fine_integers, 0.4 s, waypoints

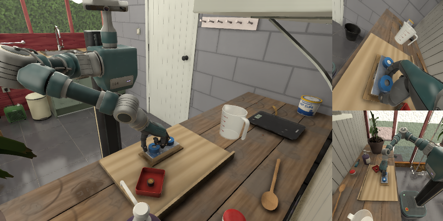R 485 -71 62, -2 0 -100, 22 97 -1, 55, tips 15 12 124, 24 82 126, 6 81 126, -10 41 63, -22 39 56. Base. Camera 926 -426 507, -65 61 -45, 67 74 3
48456,-7068,6202,-3512,-31010,85,5468,1538,1183,12424,2407,8167,12561,640,8136,12559,-974,4062,6275,-2181,3895,5619,0,0,0

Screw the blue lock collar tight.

48565,-7010,6376,8491,-30106,15,5465,1532,1204,12426,2405,8189,12562,636,8148,12556,-978,4049,6510,-2102,3894,5877,-14,-11,3
